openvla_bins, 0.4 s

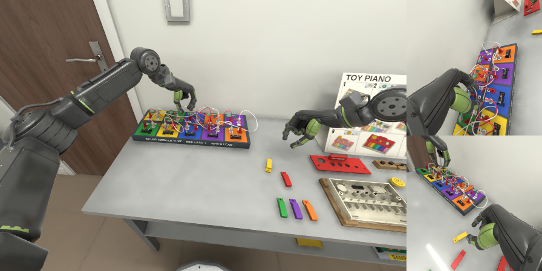R 272 15 479, -35 76 55, -27 -64 71, 10, tips 15 29 124, 15 65 125, 6 43 74, -10 40 66, -21 39 59. L -69 -106 603, 1 71 70, -80 42 -42, 21, tips 15 -29 125, 24 -65 125, 6 -65 126, -10 -40 66, -21 -39 60. Base. Head 6 42. Camera 467, 0 -74 -67

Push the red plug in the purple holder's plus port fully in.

128 128 128 128 128 128 28 128 128 128 128 128 128 128 128 128 128 128 128 128 128 128 148 129 124 125 97 98 23 128 122 128 128 132 128 128 134 128 128 128 128 128 128 128 128 128 128 128 128
